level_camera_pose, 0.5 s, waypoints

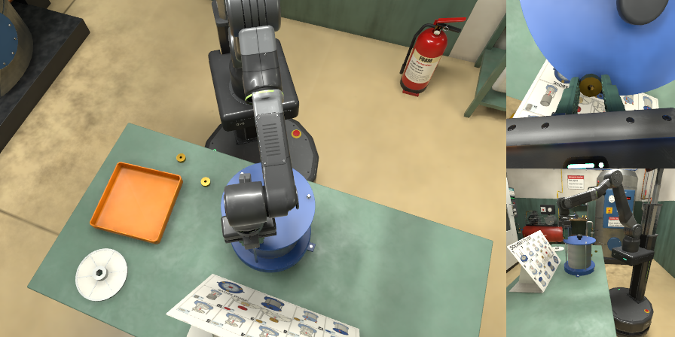R -60 928 287, 0 100 1, 99 0 14, 29. Base. Camera 1170, -5 89 45, 100 6 0
R485732322500600501599500514029 B500500500

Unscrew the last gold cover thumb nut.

R485732321500600500523500597014
